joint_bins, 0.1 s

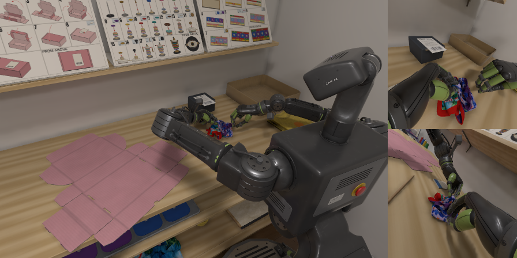R joints 59 44 -62 104 68 -41 2, 535 -65 804, 23 29 -93, 57 73 37, 2, tips 16 39 123, 23 55 124, 6 56 124, -10 40 66, -21 39 59. L joints 95 27 -124 68 11 31 147, 591 21 803, -31 -76 -57, -93 38 0, 0, tips 16 -42 123, 24 -52 126, 6 -49 123, -9 -38 58, -20 -38 55. Torso joints 264. Base. Camera -291 546 1466, 75 -34 -57, -40 -91 2

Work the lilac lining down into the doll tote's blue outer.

126 128 128 127 129 131 125 0 129 134 126 127 124 127 128 125 126 128 128 127 128 128 126 128 128 128 128 128 128 128 1 128 128 128 128 128 128 128 128 128 128 128 128 128 128 128 128 128 128 128
